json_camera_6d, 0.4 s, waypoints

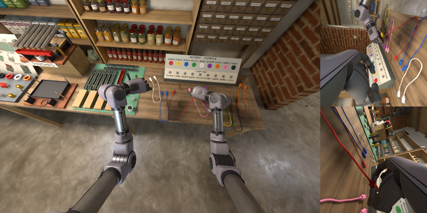R 237 -95 776, -1 -21 98, -94 -34 -8, 3, tips 15 32 108, 22 55 109, 5 45 63, -12 43 55, -28 40 51. L -99 -122 643, 10 -35 93, -99 6 13, 12, tips 16 -27 109, 23 -66 109, 5 -43 75, -11 -40 66, -27 -38 60. Base. Head 0 63. Camera 1538, 0 -45 -89
{"right": {"position": [0.237, -0.095, 0.776], "rotation": [-0.345, 0.919, 0.192, -0.938, -0.336, -0.080], "gripper": 0.003, "thumb": [0.015, 0.032, 0.108], "index": [0.022, 0.055, 0.109], "middle": [0.005, 0.045, 0.063], "ring": [-0.012, 0.043, 0.055], "little": [-0.028, 0.040, 0.051]}, "left": {"position": [-0.099, -0.122, 0.643], "rotation": [0.099, 0.933, 0.346, -0.990, 0.058, 0.128], "gripper": 0.012, "thumb": [0.016, -0.027, 0.109], "index": [0.023, -0.066, 0.109], "middle": [0.005, -0.043, 0.075], "ring": [-0.011, -0.040, 0.066], "little": [-0.027, -0.038, 0.060]}, "base": [0.000, 0.000, 0.000], "head": [-0.001, 1.099]}

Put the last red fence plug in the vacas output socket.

{"right": {"position": [0.208, -0.099, 0.778], "rotation": [-0.335, 0.923, 0.190, -0.942, -0.324, -0.087], "gripper": 0.000, "thumb": [0.017, 0.040, 0.104], "index": [0.021, 0.049, 0.106], "middle": [0.005, 0.044, 0.063], "ring": [-0.012, 0.043, 0.055], "little": [-0.027, 0.039, 0.051]}, "left": {"position": [-0.099, -0.122, 0.643], "rotation": [0.099, 0.933, 0.346, -0.990, 0.058, 0.128], "gripper": 0.012, "thumb": [0.016, -0.027, 0.109], "index": [0.022, -0.066, 0.110], "middle": [0.005, -0.043, 0.075], "ring": [-0.011, -0.040, 0.065], "little": [-0.027, -0.038, 0.059]}, "base": [-0.001, -0.017, -0.013], "head": [-0.001, 1.099]}
